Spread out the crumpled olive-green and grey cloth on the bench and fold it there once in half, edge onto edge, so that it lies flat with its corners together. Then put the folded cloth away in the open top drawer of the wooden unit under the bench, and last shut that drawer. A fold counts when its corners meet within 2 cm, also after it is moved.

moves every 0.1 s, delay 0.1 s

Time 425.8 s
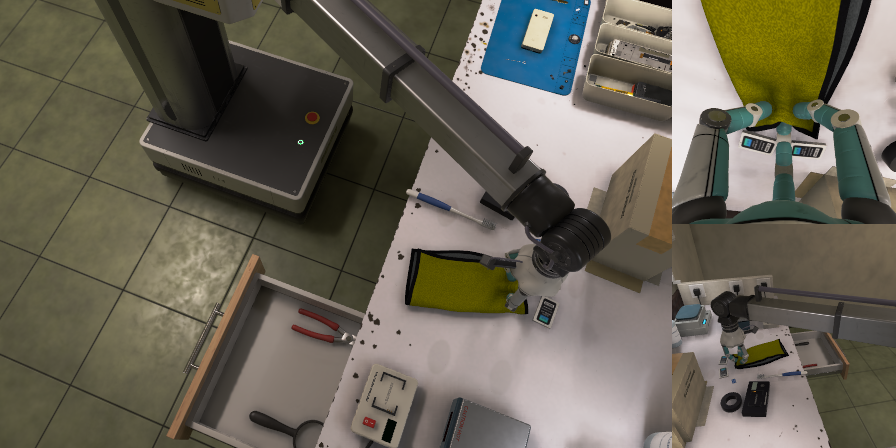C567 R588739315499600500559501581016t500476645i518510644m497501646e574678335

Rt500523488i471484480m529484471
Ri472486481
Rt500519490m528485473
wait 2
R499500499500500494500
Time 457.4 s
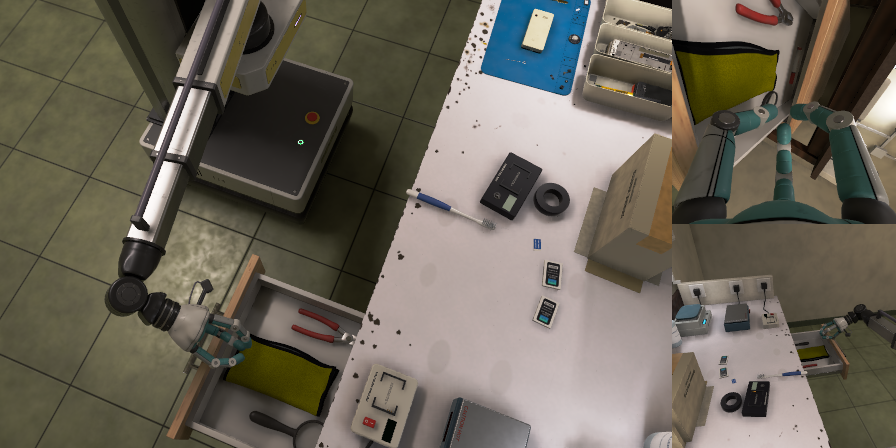C567 R449771294583547469535414464019t500483646i515509645m485509646e402743338

R444505520489492508500
R446511521494495508500
R453518519499497511500
R461525515503498515500
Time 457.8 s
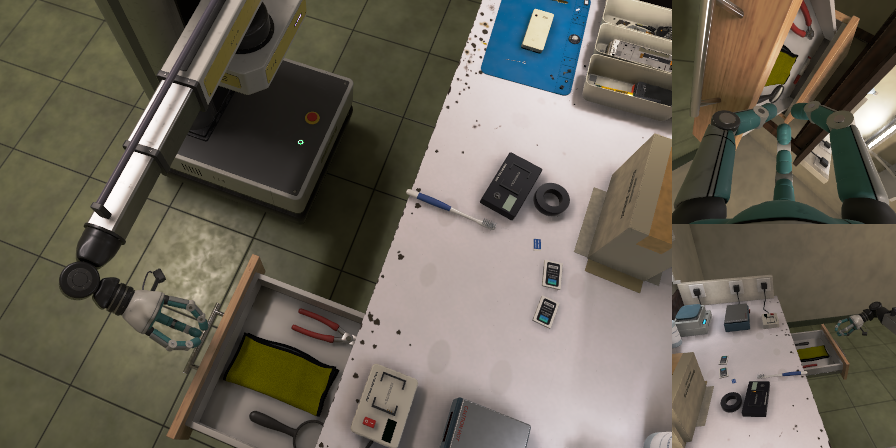C567 R429773301581550470545413480020t500482647i516509646m484509646e388742343

R474533509506499520500
R486539505509500524500
R495540503510500526500
R499536501510500527500
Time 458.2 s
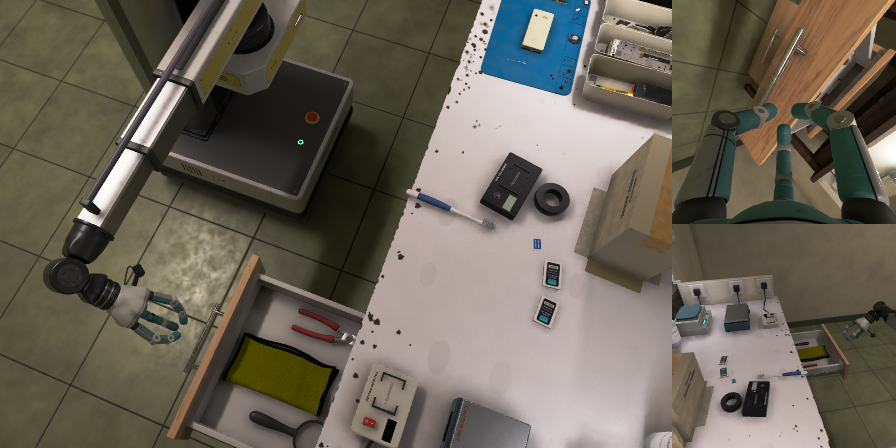C567 R417786305566571475566429475021t500482647i516509646m484509646e385742344

R502531499510500527500
R505525498510500526500
R507518497508500521500
R508511497506500515500
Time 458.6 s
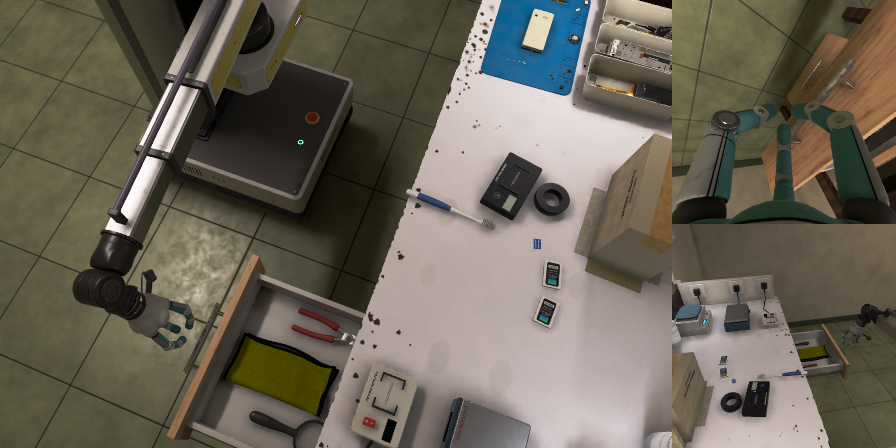C567 R416799305536592487587462468021t500482647i516509646m484509646e401742338

R505505498503500509500
hold
hold
hold
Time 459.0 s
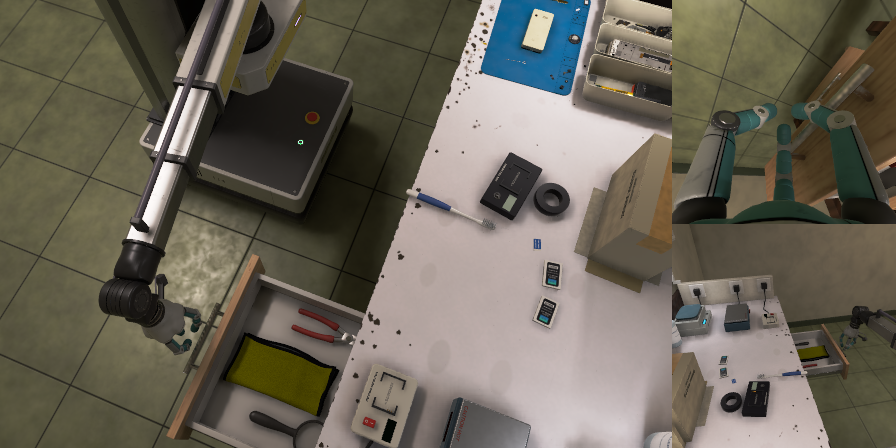C567 R418802305522597491591477467021t500482647i516509646m484509646e410743335

hold
R504500498500500499500
R510500496
R517500494
R522499492
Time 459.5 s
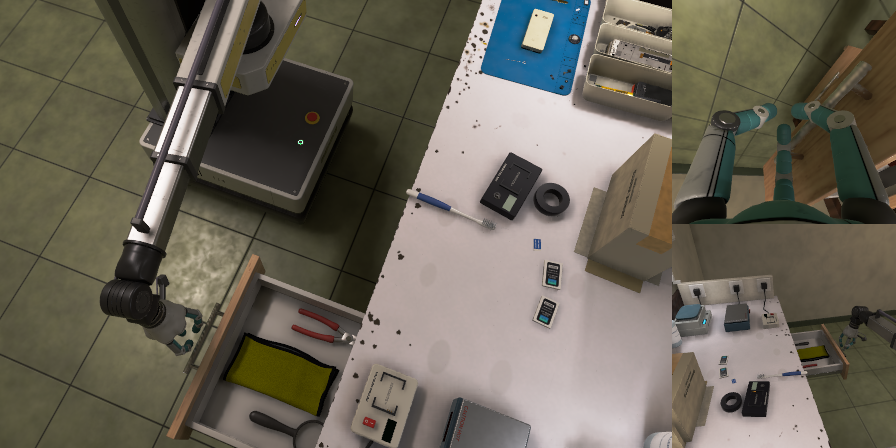C567 R420802304523597492591476466021t500482647i516509646m484509646e411743334

R530499488500500499500i500501501m500502501
R539500485
R546500482i500505502m499506502
R552500480i500506501
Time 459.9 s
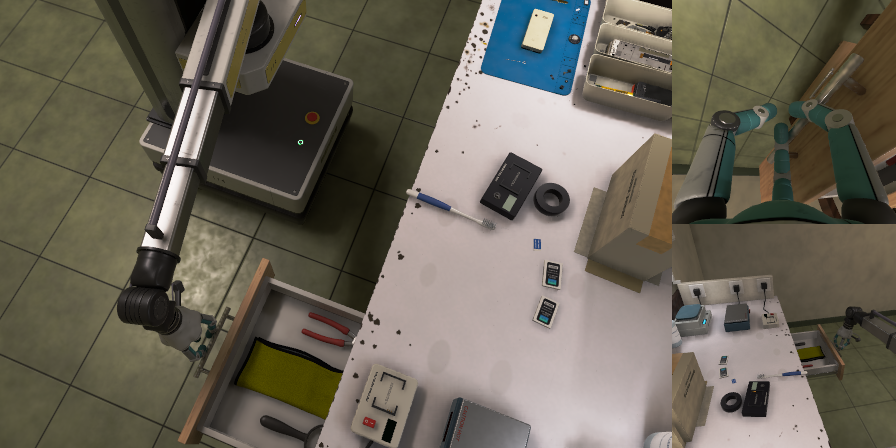C567 R430802300523597492591476466019t500482647i516505646m484505646e420743330

R555500479i500506501m500507501
R556500479i500506501m500507501
R554500479500500500500m500507501
R554499480i501505501
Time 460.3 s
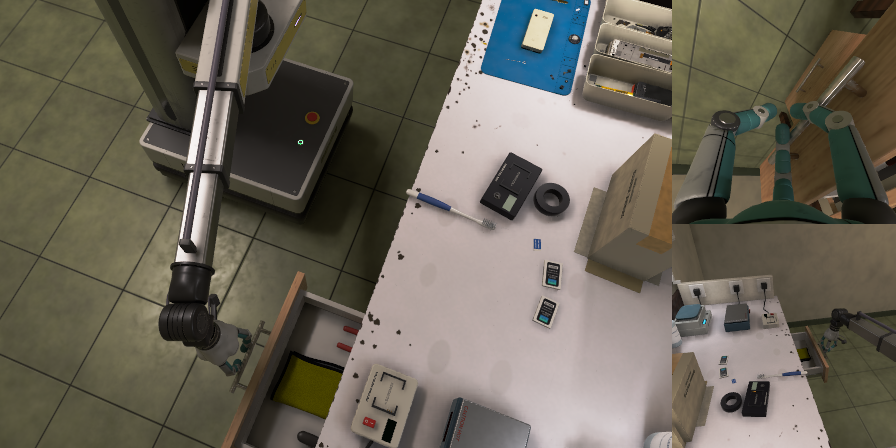C567 R450802293523597491591475466020t500482647i515508646m483508646e437743323

R553499480m501506501
R552499481
R549500482i502503501
R544500484
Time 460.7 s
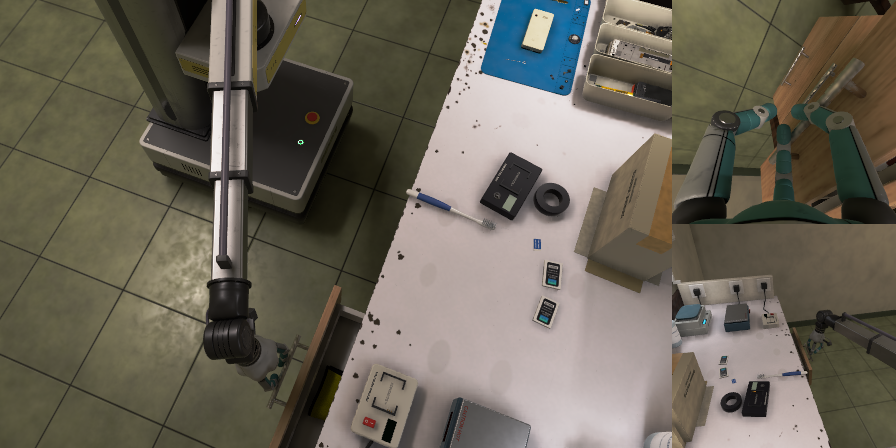C567 R473802284523597492591476466021t500482647i515510647m483510647e459742314

R538500486
R532500488i502502501m502504500
R526500491
R521500493i502501501
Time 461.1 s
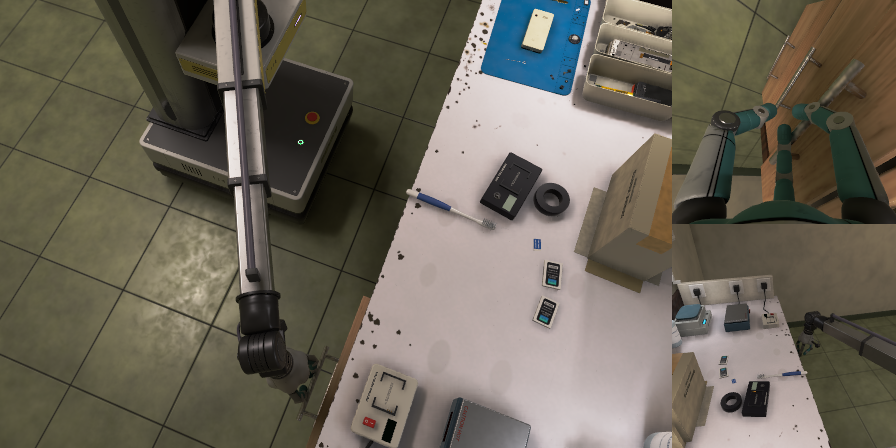C567 R486802279523597492591476466022t500482647i515511647m484510647e471742309

R516500495i501500500
R511500496i500498500m499498500
Ri499498499m498499500
R505501498m498501501
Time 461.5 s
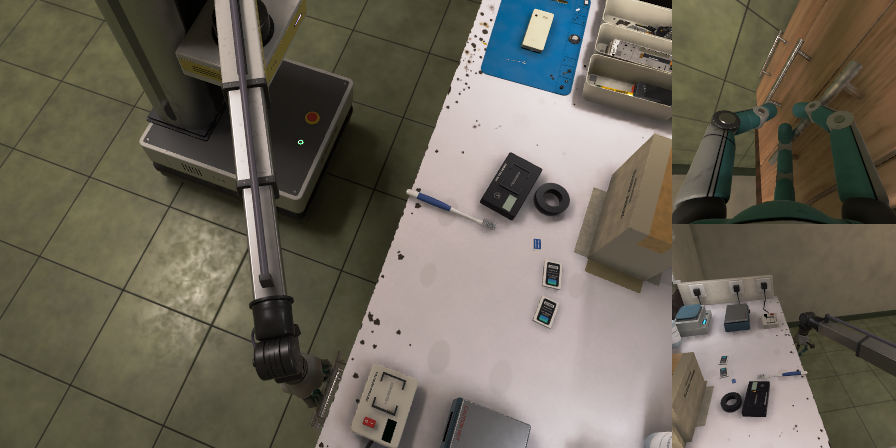C567 R491802277523597491591476466020t500482647i517509647m486509646e474742307

hold
Ri499503500m498504502
R502500499m497505502
R497500501500500499500i499504501
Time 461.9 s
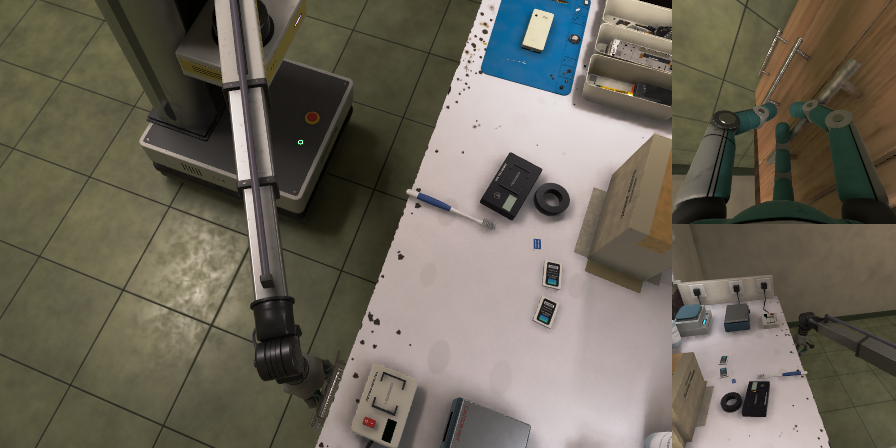C567 R492802277523597491591475466018t500482647i516507646m486506646e474743307

R489499504499500497500i499505501m497506502
R481497507499500496500m497505502
R476497509498500496500i501500500m499501500
R476496510498500494500t500497500i504500500m498500499
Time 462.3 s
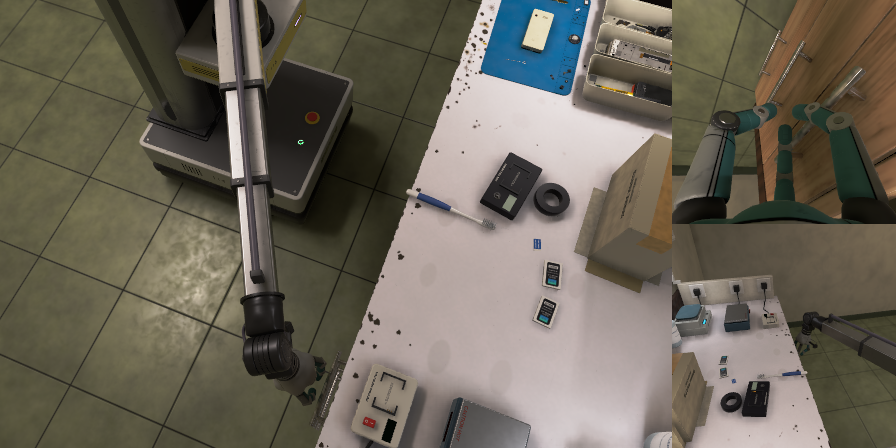C567 R487801279527596490590471466022t500482647i515511647m483512648e469743309

R477494512497500491500t500493500i506501500m496501499
R474489515495500487500t500490500i508504500m493503500
R469484519493500484500t500489500i510505500m491504500
R465480522493500481500t500489500i510506500m490505500
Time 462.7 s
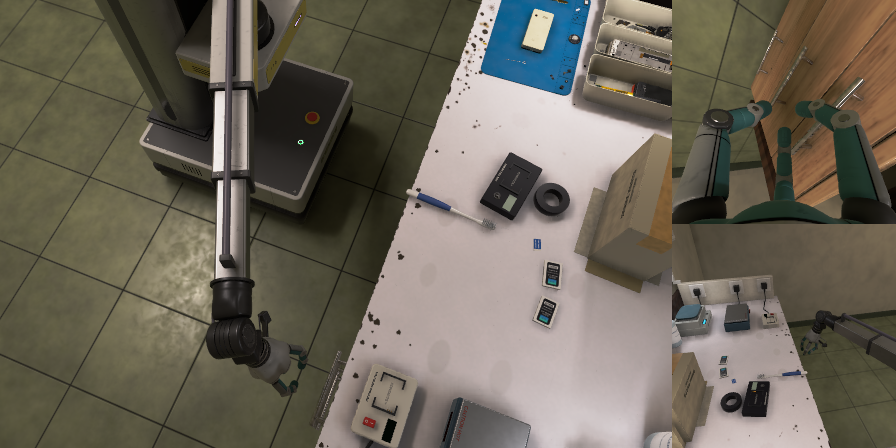C567 R477798284540590485584457468035t500474647i522513647m478513647e455743317

R464476523493500480500t500489500i511506500m489506500
R468477520493500482500t500489500i510506500m489506500
R475481515494500487500t500489500i510506500m490506500
R485488509497500492500t500489500i510506500m490506500
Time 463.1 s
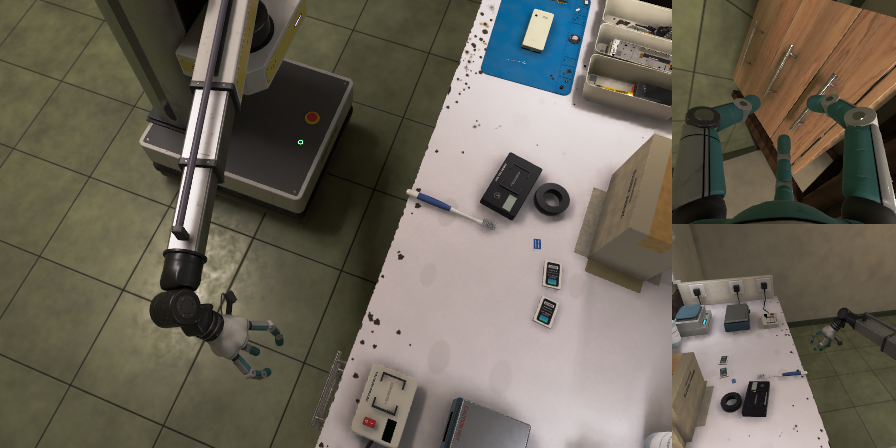C567 R464789292562575477570434473064t500460647i534520647m466520647e431743330

R494494504499500496500t500489500i510506500m490506500
Rt500489500i511506500m490506500
Rt500489500i511506500m490506500
R500500500t500489500i510506500m490506500
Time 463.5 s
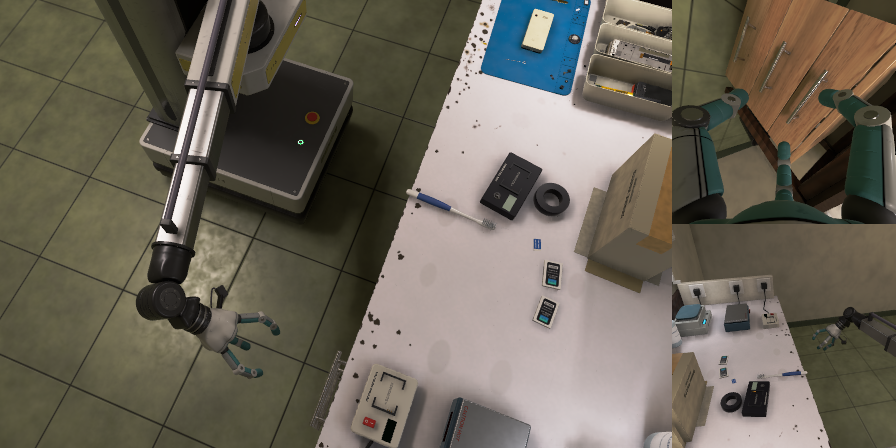C567 R462787294566571475567430475091t500446647i546527647m454527647e425743334

Rt500489500i510506500m490506500
Rt500489500i510506500m490506500
Rt500488499i510506499m490506499
Rt500489499i510505499m490506499
